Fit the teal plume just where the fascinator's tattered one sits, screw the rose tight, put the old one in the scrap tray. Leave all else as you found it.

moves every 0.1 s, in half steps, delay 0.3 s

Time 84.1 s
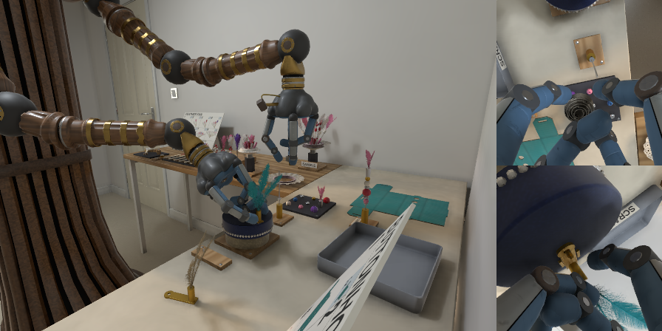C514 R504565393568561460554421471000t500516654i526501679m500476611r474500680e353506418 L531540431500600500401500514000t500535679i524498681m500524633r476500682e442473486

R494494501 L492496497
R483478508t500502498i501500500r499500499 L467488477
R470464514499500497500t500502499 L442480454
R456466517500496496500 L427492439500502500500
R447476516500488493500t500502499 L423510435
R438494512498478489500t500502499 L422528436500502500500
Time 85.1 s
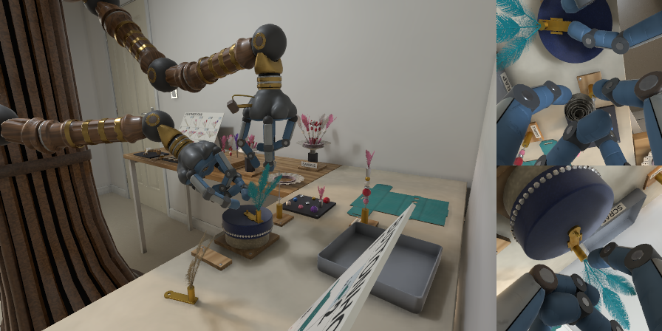C514 R492558398574558466553418476000t500516654i527500679m500476611r473500679e335513421 L512541415500600500401500515000t500535679i524498681m500524633r476500682e431480481

R468526506497478486500t500504495 L476528482
R473526504498482489500t500503496 L480522487
R476526504498484492500 L485516493
R483524501498484492500
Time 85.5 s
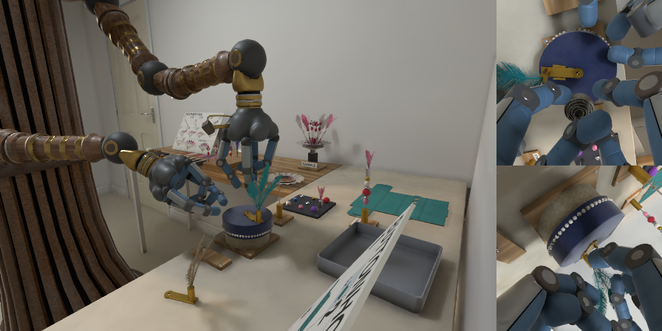C514 R480563401586548484547412489000t500517653i527500679m500476611r473500679e316517425 L501551405500600501401500516000t500535679i524498681m500524633r476500682e425482477

R489524502498484492500t500502498 L497498501
R496520502498488492500
R512514500499492494500t500502499
R523508501t500502499
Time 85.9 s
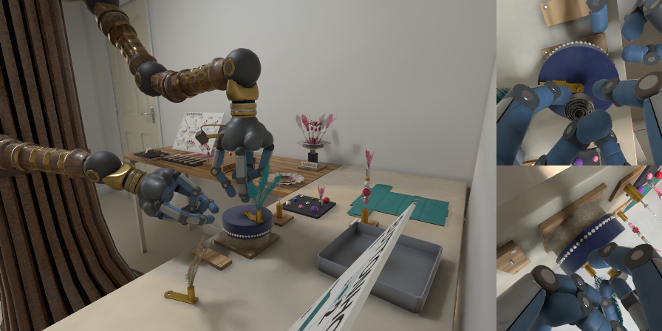C514 R475569402591541494541409496000t500517651i527500679m500476611r473500679e311517427 L498555403500600500401500516000t500535679i524498681m500524633r476500682e424483476

R521504504500498500500t500502500
R514500504500498500500t500502500
R512500503t500502500
R512500500t500503498
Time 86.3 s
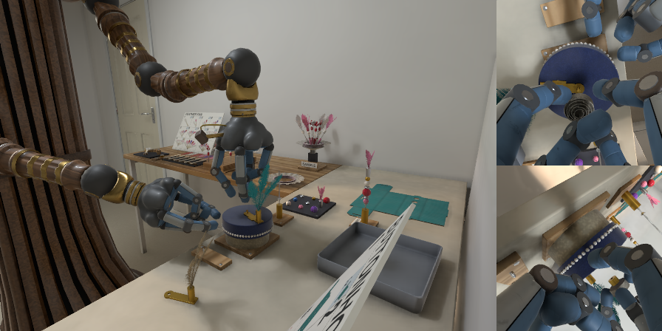C514 R478573402593538500538407500000t500517653i527500679m500476611r473500679e314517425 L498555402500600500401500516000t500535679i524498681m500524633r476500682e424483476

Rt500504495i502500502
Ri504501503
Rt500504495
Rt500503496i505502504
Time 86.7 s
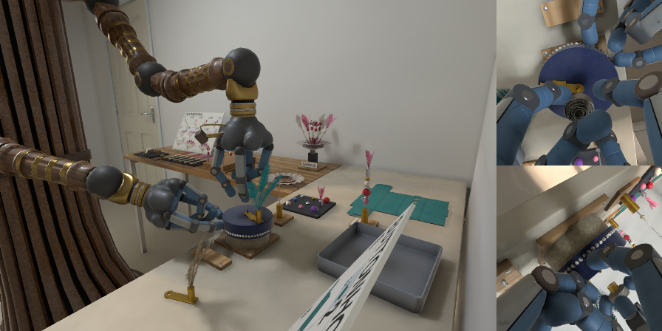C514 R480573402593538501538407500000t500515656i526499677m500476611r473500679e317517424 L498555403500600500401500516000t500535679i524498681m500524633r476500682e424483476

Ri505503504
hold
Ri508504504 L501500503
Rt500502498i509504504 L503500502
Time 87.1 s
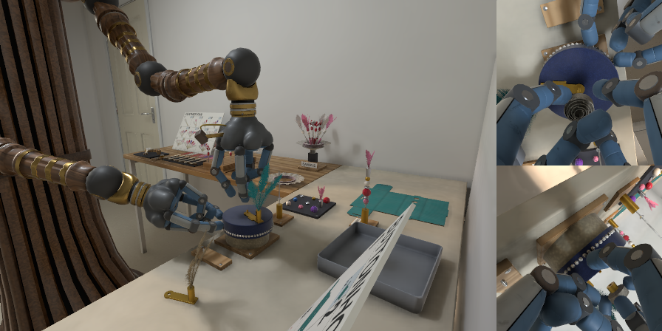C514 R480573402593538502538407500000t500517652i526500678m500476611r473500679e317517423 L498555402500600500401500516000t500535679i524498681m500524633r476500682e424483476

Rt500502499i511504504
Ri512504504
Rt500502499
Rt500502499i510504504
Rt500502500i507503504 L498506503
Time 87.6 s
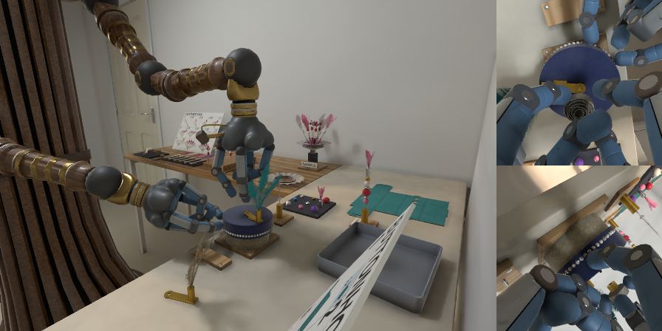C514 R480573402593538502538407500000t500517652i526500678m500476611r473500679e317517423 L499555402500600500401500516000t500535679i524498681m500524633r476500682e424482476

Rt500503498i505503503 L500514504
Rt500504495i503503503 L500518504
Ri501503503 L501516503
Rt500504495i501502503 L499514502
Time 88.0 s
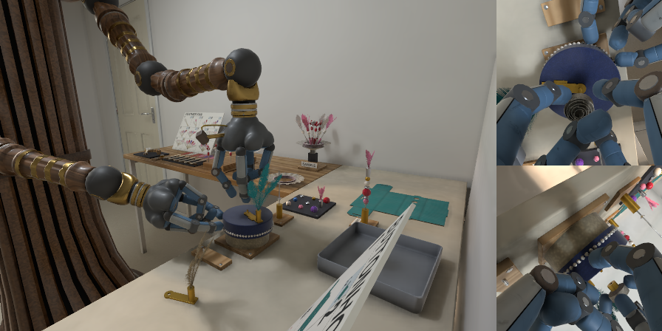C514 R480573402593538502538407500000t500516655i528500678m500476612r473500679e317517423 L499555402500600500401500516000t500535679i524498681m500524633r476500682e424482476

Rt500503496 L499510502
Ri504502503 L499508502
Ri506502503 L499506502
Rt500502498i508502503 L499504502
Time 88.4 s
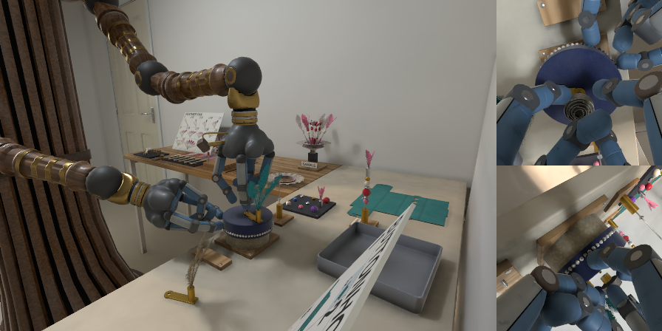C514 R480573403593538502538407500000t500517653i526500679m500476611r473500679e317517423 L499559403500600500401500516000t500535679i524498681m500524633r476500682e425482476

Ri510502503 L499504502
Rt500502499i510502503 L501506503
Rt500502499i510502503 L501506503500502500500
Rt500502500i510503504 L499502502500532500500
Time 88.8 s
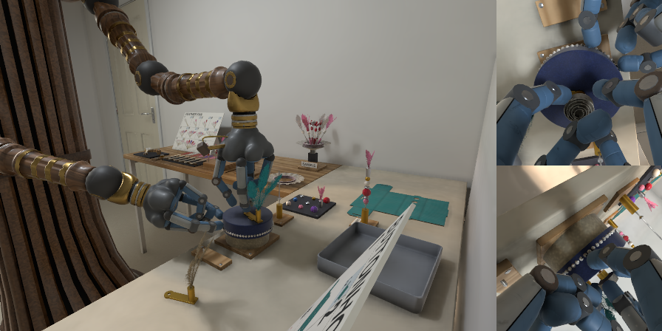C514 R480573402593538502538407500000t500517652i526500679m500476611r473500679e317517423 L499561403500600500401500516000t500535679i524498681m500524633r476500682e424482476

Rt500502500i508503504 L499500502500572500500
Rt500502500i504503503 L498500503499592502500
Rt500503498i501503502 L498500503499596502500
Rt500504495i498503502 L499500502500598500500
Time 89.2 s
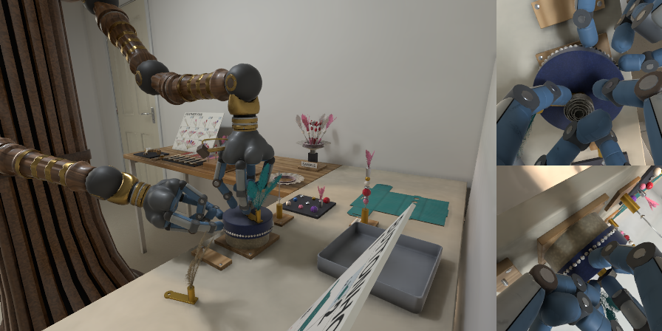C514 R480573402593538502538407500000t500517654i529500678m500475611r473500679e317517423 L499562403500600500404500526000t500535679i524497681m500524633r476500682e425482476

Ri497503502 L499500502500598500500
Rt500504495i497503502 L498500503500598500500
Rt500503496i500503502 L498500503500598500500
Ri503503502 L499500502499592502500
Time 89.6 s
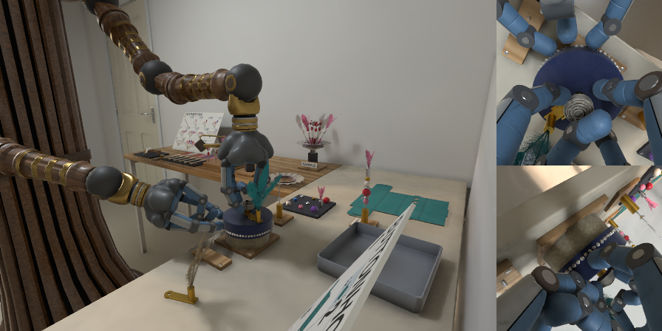C514 R480573402593538502538407500000t500516655i527500678m500476611r473500679e317517423 L499563403500600500446500584000t500535679i524497681m500524633r476500682e427482478

Ri506503502 L499500502499558502500
Ri508502502 L497500501500520500500
Rt500502498i510502502
Rt500502499i510502502 L498500503500500500500
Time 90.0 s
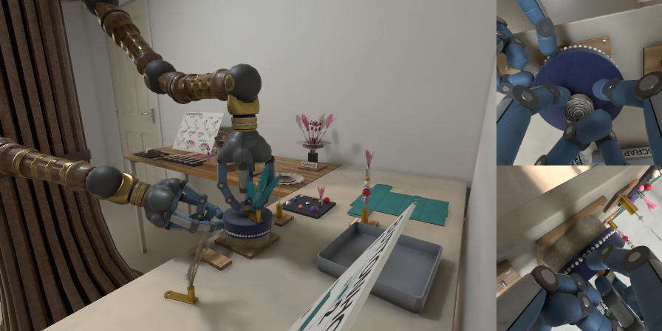C514 R480573403593538502538407500000t500517652i525500679m500476611r473500679e317517423 L499563403500600500518500598000t500535679i524496681m500524633r476500682e430481481

Ri510502503
R507498500t500502500i506503504 Li506500500r494500500
Ri500503502 Li507500500r493500500
Rt500502500i496503501 Lr493500500
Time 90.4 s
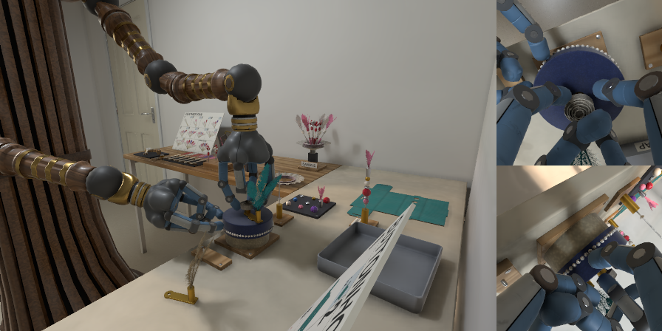C514 R480573402593538502538407500000t500517652i528500678m500476611r473500679e317517423 L499563403500600500527500596000t500535679i523497681m500524633r476501682e430481481

Rt500503498i494503500 Li505500500r494500500
Rt500504495i493504500 Li503502499r498500499
Rt500504495r501499501 Lr500499498
Rt500504495i496504501 Li501502499
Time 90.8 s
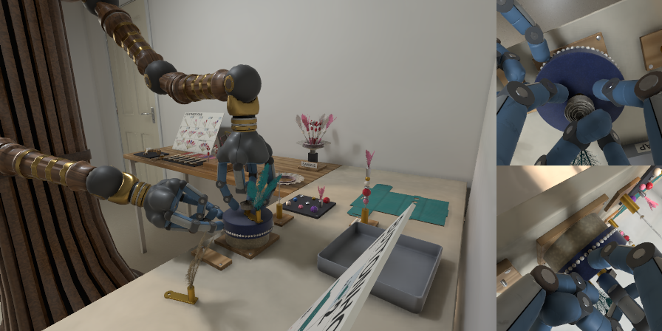C514 R480573402593538502538407500000t500515656i527500678m500476612r473500679e317517423 L499563403500600500527500596000t500535679i529497681m500524633r470501681e430481481

Rt500503496i499504502r503499501
Ri502504501r503500499 Li501501499
Ri505503501r504500498
hold
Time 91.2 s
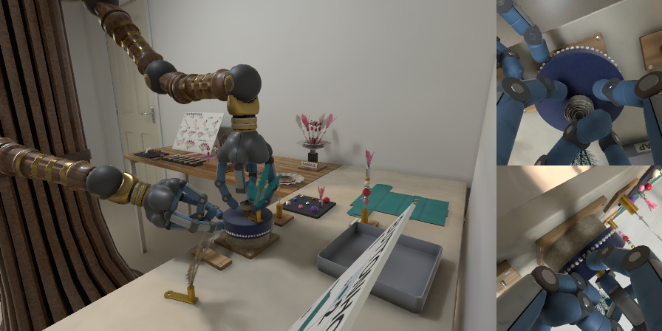C514 R480573403593538502538407500000t500517653i524500679m500476611r472500680e317517424 L499563403500600500527500596000t500535679i532499680m500524633r468500679e430481481

hold
L499498502
L499496502
Rt500502500i501500501r497501501 L499486502500494500500
Rr495502501 L501474503500484500500
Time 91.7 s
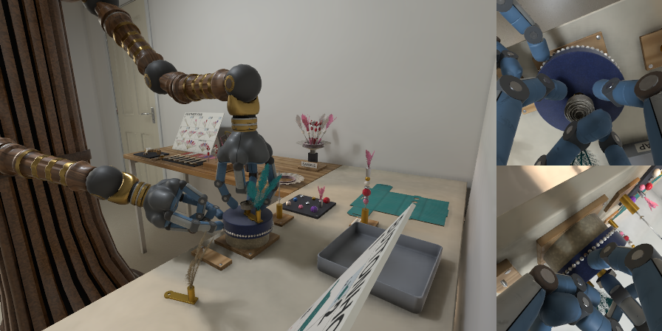C514 R480573402593538502538407500000t500517652i527500678m500476611r475499678e317517423 L499563403500600500527500596000t500535679i532500679m500524633r468500679e430481481

Rt500502500i502500502r493502501 L501472503500474500500
Ri503501503r492503501 L499478502500470500500
Rt500504495i502502503r495502501 L499488502500480500500
Rr501500500 L499494502
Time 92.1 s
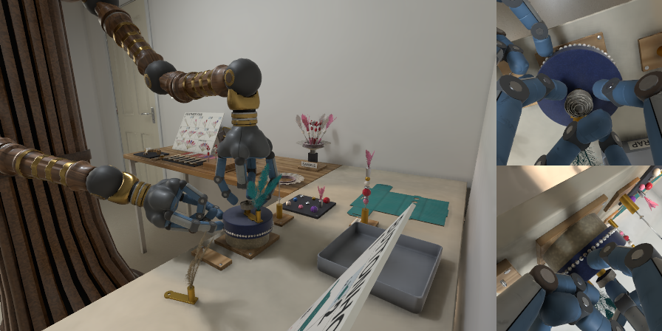C514 R480573403593538502538407500000t500516655i526499678m500476612r473500679e317517423 L499559403500600500518500598000t500535679i532500679m500524633r468500679e430481481

Ri504503503r505498500
Rt500503496i505504503r505498499
Ri507505503 Li493500500r508500500
Ri508505504 Lr507500500
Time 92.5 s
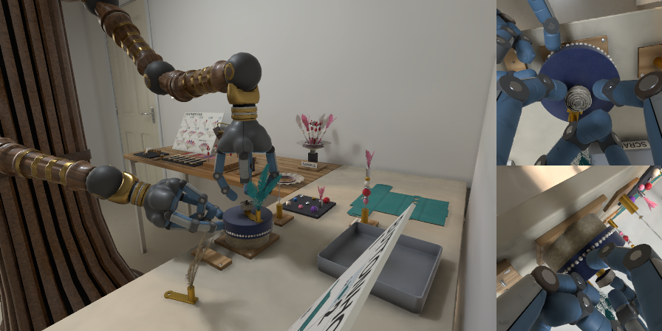C514 R480573403593538502538407500000t500517653i526499678m500476611r468502680e317517423 L499557403500600500506500600000t500535679i532500679m500524633r468500679e429482481

Ri509506504r501500500 Li493500500r507500500
Rt500502498i510505504 Li493500500r507500500
Rt500502499 L499500502i493500500r507500500
Ri510505504 Li493500500r507500500
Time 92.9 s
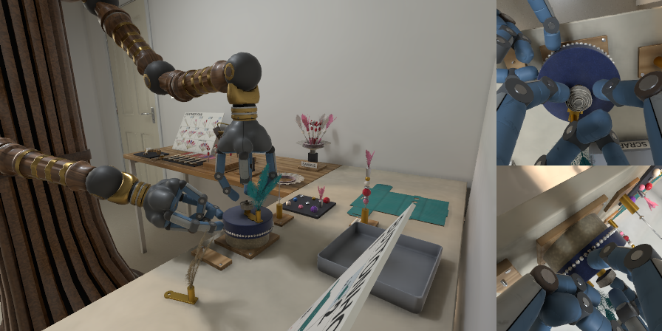C514 R480573402593538502538407500000t500517652i527500679m500476611r472500679e317517423 L499557403500600500507500600000t500535679i527500679m500524633r474500680e429482481

Rt500502500 Li493500499r507500499
Ri508505504 Li493500499r507500499
Rt500502500 Li494500500
Rt500503498i507505503
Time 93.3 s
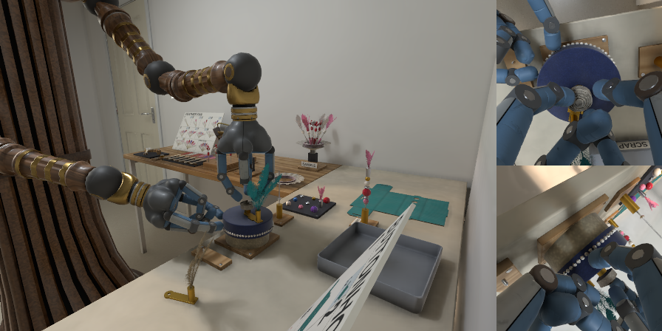C514 R480573402593538502538407500000t500517653i528500679m500476611r473500679e317517423 L499557403500600500507500600000t500535679i519500679m500524633r482500680e429482481

Rt500504495i506504504
Rt500504495i505504503
Rt500504495
Rt500503496 L499498502500494500500
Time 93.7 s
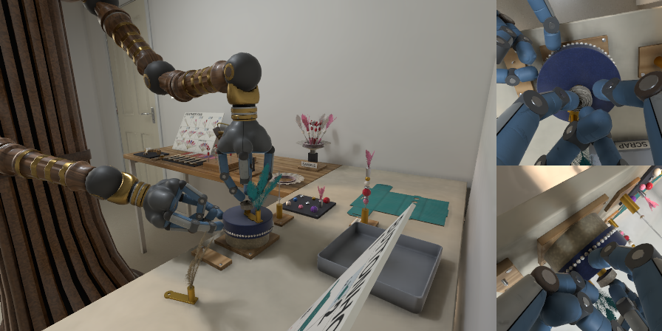C514 R480573402593538502538407500000t500516655i527500679m500476611r473500679e317517423 L499557403500600500507500600000t500535679i513500679m500524633r488500679e429482481

L499498502500460500500
L499500502500422500500
L499500502500406500500
Ri507504504 L501500503500402500500
Rt500502499 L499500502500402500500
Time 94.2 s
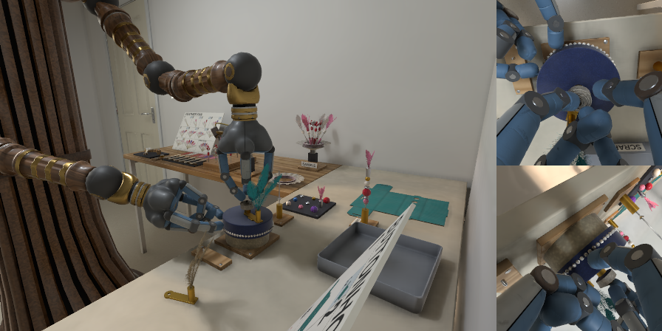C514 R480573402593538502538407500000t500517652i527500679m500476611r473500679e317517423 L499557403500600500493500600000t500535679i512500679m500524633r488500679e429482481

L499498502500402500500
Rt500502500i508504504 L499498502500402500500
L499500502500402500500
Rt500502500 L499504502501416498500
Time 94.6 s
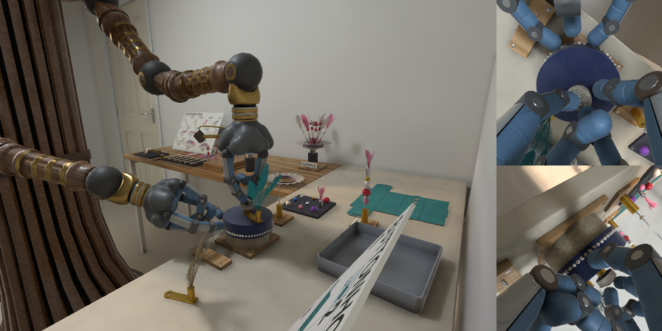C514 R480573402593538502538407500000t500517652i527500679m500476611r473500679e317517423 L499557403500600500427500568000t500535679i512500679m500524633r488500679e426482478

Rt500503498i509504503 L499512502501442498500
Rt500504495 L499512502500492500500
Rt500504495 L500506504500552500500
Rt500504495i508504504 L500506504500588500500i500501499
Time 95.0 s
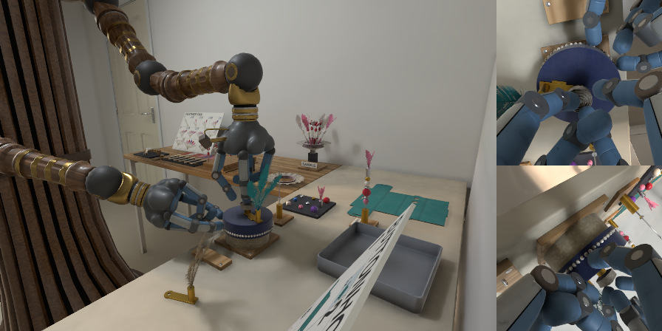C514 R480573402593538502538407500000t500515656i527500679m500476612r473500679e317517423 L499557403500600500400500503000t500535679i512500679m500524633r488500679e424482475

Rt500503496i506504504 L500506504499598502500r501499500
Ri504504503 L498506503499600502500r501498500
Ri503504503 L498506503500602500500i498501499r501497500
L499506502500602500500i497501499r500497500
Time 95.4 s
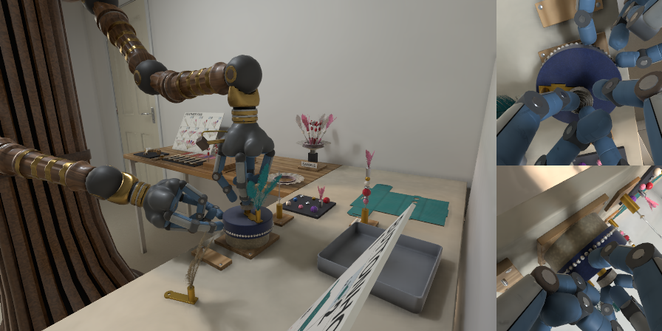C514 R480573402593538502538407500000t500517653i528500678m500476611r473500679e317517423 L499558403500600501404500529000t500535679i513500679m500524633r488501679e425482476

L499506502499600502500i496500499r499497500
Rt500502499 L498504503499600502500
Ri505505503 L500504504500600500500
Rt500502499i506505503 L501504503500600500500i500499500r500502500
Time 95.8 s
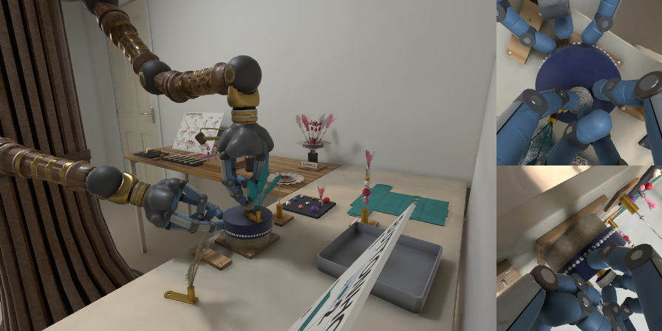C514 R480573403593538502538407500000t500517652i526500679m500476611r473500679e317517423 L499558403500600500451500587000t500535679i513501679m500524633r488499679e427482478

Rt500502499i507505503 L499500502499586502500r501503501
Rt500502500i508504503 L499492502499560502500i500498500r501504501
Rt500503498i509504503 L501490503500512500500i500499500r502503500
Rt500504495i509504504 L499492502500452500500i500500499r501500499
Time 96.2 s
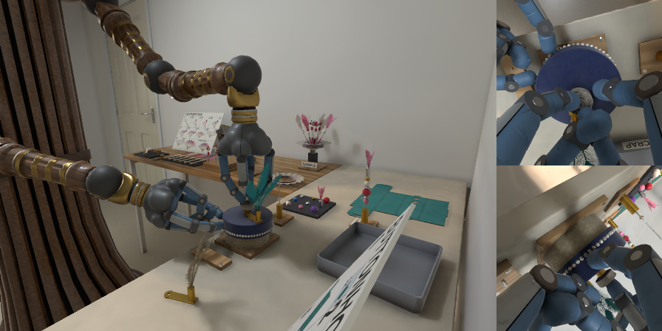C514 R480573403593538502538407500000t500517654i526500679m500476611r473500679e317517423 L499558403500600500524500597000t500535679i512500679m500524633r487499679e430481481

Ri508504504 L496496502500416500500i500501500r500498499
Rt500504495i506503504 L499498502500404500500
Rt500503496i504503503 L499498502500402500500
Ri503503503 L499498502501402498500r499499500
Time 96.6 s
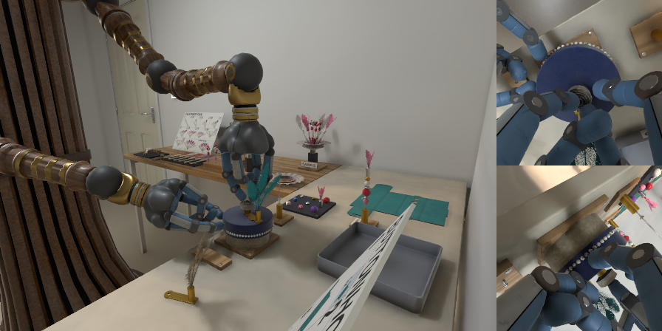C514 R480573402593538502538407500000t500516655i528500678m500476611r473500679e317517423 L499557403499600500531500595000t500535679i512499679m500524633r489503679e430481481

L499500502501402498500
Ri503504503 L499500502500402500500
Rt500502499i504504503 L499500502500402500500
Ri505504503 L499498502500402500500
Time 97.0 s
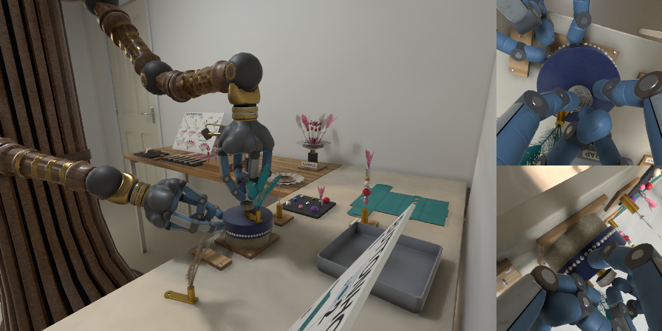C514 R480573402593538502538407500000t500517652i527500679m500476611r473500679e317517423 L499557403500600500457500590000t500535679i513500679m500524633r488501679e427482479

Rt500502499i506504503 L499498502500404500500
Rt500502499i507504503 L501504503501418498500
Rt500502500i508504503 L499512502501442498500
Rt500502500i509504503 L499512502500490500500
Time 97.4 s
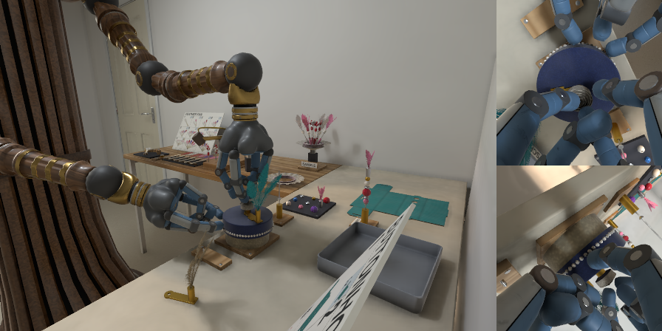C514 R480573403593538502538407500000t500517653i526500679m500476611r473500679e317517423 L499557403499600500407499536000t500535679i513500679m500524633r488500679e425482476

Rt500503498 L499506502500552500500
Rt500504495 L498506503500588500500
Ri507505504 L500504504500598500500r501498501
Rt500504495i505505503 L500504504500602500500i500501500r502498501
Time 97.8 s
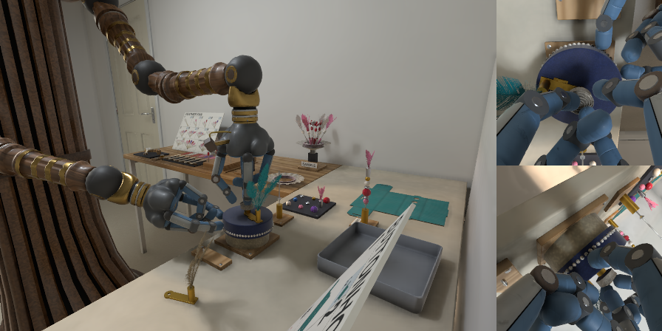C514 R480573402593538502538407500000t500515656i528500679m500476612r473500679e317517423 L499558403500600500400500496000t500535679i512500679m500524633r487500679e423482474

Rt500503496i503505503 L500506504499602502500i500502500r502497501
Ri502505503 L498506503499600502500r501496500
Ri501505502 L498506503500600500500i498501499
L497506501500600500500
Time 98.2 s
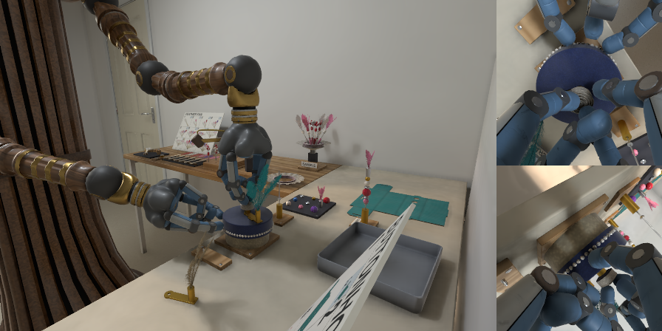C514 R480573402593538502538407500000t500517653i528500679m500476611r473500679e317517423 L499558403500600500422500562000t500535679i513500679m500524633r488501679e425482477

Rt500502498i504504502 L499506502501600503500
Rt500502499i505504503 L498506503501602503500e523488512
Ri506504503 L498502503500586500500
Rt500502499i507504503 L498494503500560500500
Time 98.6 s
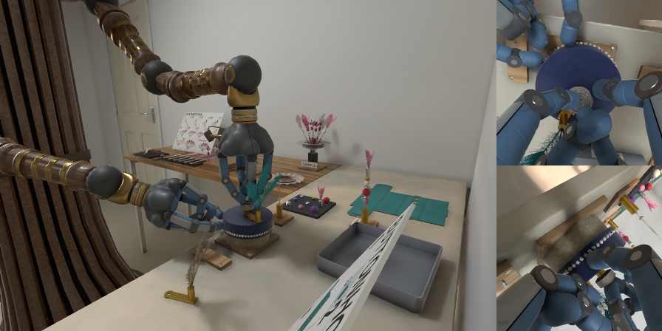C514 R480573403593538502538407500000t500517652i526500679m500476611r473500679e317517423 L499558403500600500486500599000t500535679i513501679m500524633r489498679e428482480

Rt500502500i508504503 L496490502499514502500i499499500r498503500
Rt500502500i508503503 L497492501499452502500r498504499
Rt500503499i508503504 L499496502500430500500i500499500r499503500
Rt500504495 L499498502500458500500
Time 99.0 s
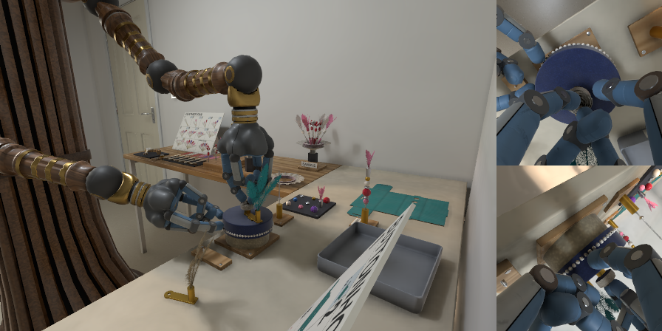C514 R480573403593538502538407500000t500517654i527500679m500476611r473500679e317517423 L499558403500600501546499589000t500535679i512501679m500524633r489497679e431481482

Rt500504495i506503504 Lr500499500
Rt500504495i505504503
Rt500503496i504504503
Rt500503496i504504503 L499498502500484500500
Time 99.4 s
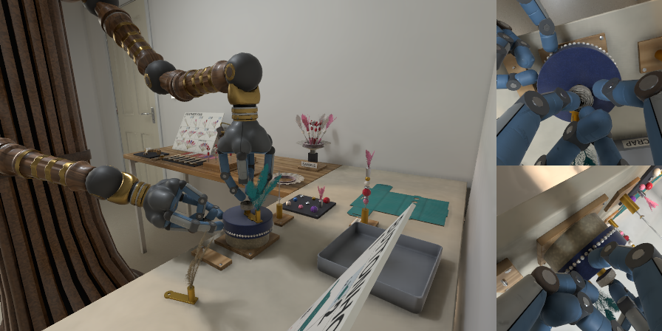C514 R480573402593538502538407500000t500516656i528500679m500476611r473500679e317517423 L499557403500600500513500599000t500535679i512500679m500524633r487501679e430481481

Ri504504503 L499498502500446500500
L499498502500414500500
Rt500502498 L499500502501404498500
Rt500502499i506505503 L499500502501402498500
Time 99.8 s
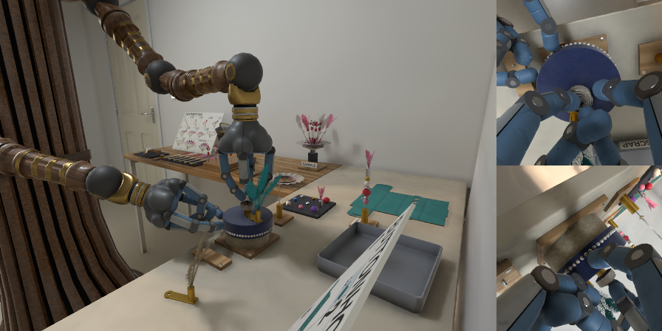C514 R480573402593538502538407500000t500517652i527500679m500476611r473500679e317517423 L499557403499600500508500600000t500535679i512500679m500524633r488500679e430481481

L497498501500402500500
Rt500502499i507505503 L499498502500402500500
Rt500502500 L499500502500402500500
Rt500502500i508504503 L501500503500404500500
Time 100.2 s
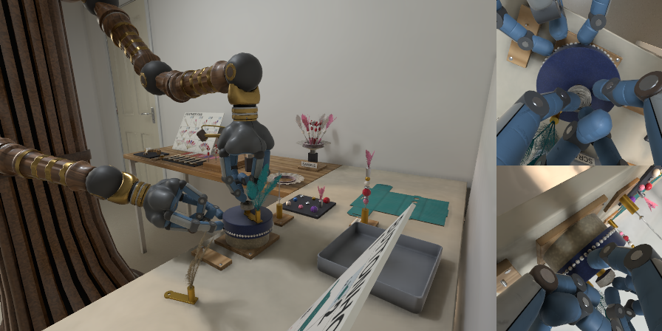C514 R480573403593538502538407500000t500517653i527500679m500476611r473500679e317517423 L499557403500600500441500581000t500535679i512500679m500524633r488500679e427482479

Rt500503498 L499504502501418498500
Rt500504495 L499510502501442498500
Ri506504504 L499512502500490500500
Rt500504495i504504503 L499506502500550500500
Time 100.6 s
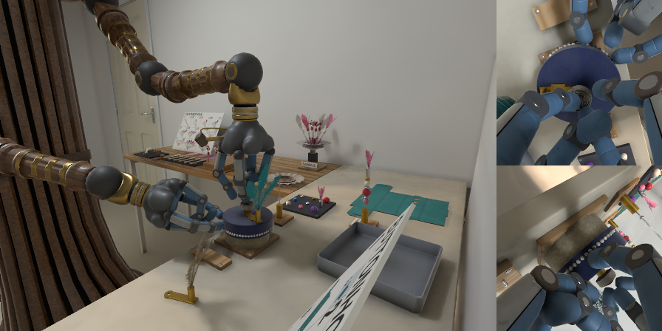C514 R480573402593538502538407500000t500515656i528500679m500476612r473500679e317517423 L499557403499600500402499518000t500535679i512500679m500524633r488500679e424482476

Rt500503496i503504503 L498504503500588500500i501500500
Ri503504503 L500504504500600500500i501500501r501499501
L500504504499602502500i501501501
L500504504499600502500
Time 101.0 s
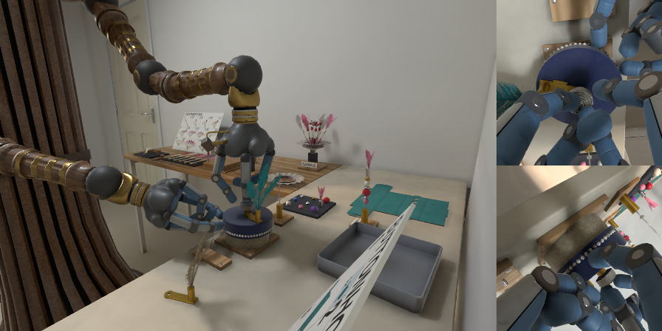C514 R480573402593538502538407500000t500517653i528500679m500476611r473500679e317517423 L499558403500600500401500510000t500535679i512500679m500524633r487500679e424482475

Ri505504502 L498506503500600500500i501502500r501498500
Rt500502499i506504502 L499506502500602500500i500502500r500498500
Ri507504502 L498506503499602502500
Rt500502499 L498504503499600502500i499499499r499500499
